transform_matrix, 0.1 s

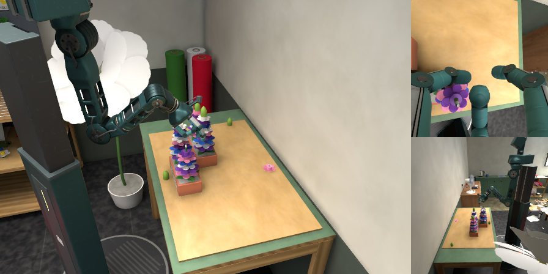R 328 -272 1019, 23 -52 -82, -86 -51 8, 32, tips 0 -22 145, 25 15 153, 19 -11 99. Base. Camera -437 -1026 1731, 61 57 -55, 68 -74 -1
matrix: 0.459 -0.858 0.229 0.328 -0.689 -0.507 -0.518 -0.272 0.561 0.080 -0.824 1.019; gripper: 0.032; thumb: 0.000 -0.022 0.145; index: 0.025 0.015 0.153; middle: 0.019 -0.011 0.099
base: 0.000 0.000 0.000

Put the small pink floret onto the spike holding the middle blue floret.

matrix: 0.461 -0.858 0.225 0.330 -0.689 -0.506 -0.518 -0.273 0.559 0.084 -0.825 1.018; thumb: 0.000 -0.023 0.144; index: 0.025 0.014 0.153; middle: 0.019 -0.010 0.099
base: 0.054 0.000 0.002
